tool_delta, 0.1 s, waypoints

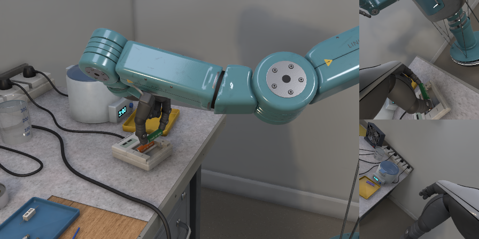R 112 140 1050, 0 100 0, -93 0 38, 96, tips 15 -12 123, 21 106 124, 4 106 125. L -57 394 718, -3 100 8, -56 5 -83, 28, tips 15 -17 124, 15 -76 126, 6 -45 63. Camera 460, 0 46 89, 100 1 0

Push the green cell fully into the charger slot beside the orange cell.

R500500500 L503504508500500502485t500490499i501511499m500500500
